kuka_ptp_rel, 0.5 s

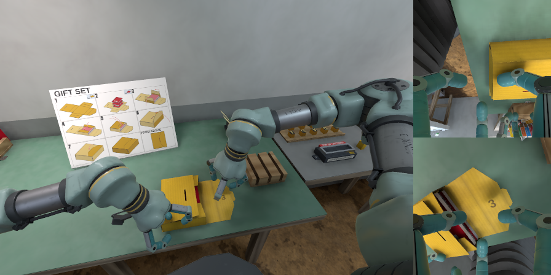R joints 102 56 -113 126 -115 75 32, 418 -223 64, 9 18 -98, -95 -27 -14, 51, tips 0 -33 135, 30 17 136, -29 17 135. L joints 76 22 -86 119 -122 82 85, 362 -57 53, -10 -42 -90, 97 18 -19, 48, tips 0 32 135, 28 -16 133, -28 -16 132. Torso joints 356. Base. Camera 104 -36 553, 72 -31 -62, -40 -92 0

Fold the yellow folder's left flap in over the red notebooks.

R: PTP_REL {A1 0.10, A2 -1.72, A3 -3.95, A4 -2.15, A5 -0.57, A6 0.84, A7 -1.12}
R: GRIP(41.7)
R: SET_thumb({thumb_x 0.0, thumb_y 3.4, thumb_z 0.2})
R: SET_index({index_x -7.9, index_y -4.6, index_z -5.6})
R: SET_middle({middle_x 6.1, middle_y -4.2, middle_z -4.0})
L: PTP_REL {A1 -0.13, A2 -0.30, A3 -0.11, A4 -0.32, A5 -0.16, A6 -0.08, A7 0.02}
L: GRIP(49.0)
SET_torso({t1 -1.1})
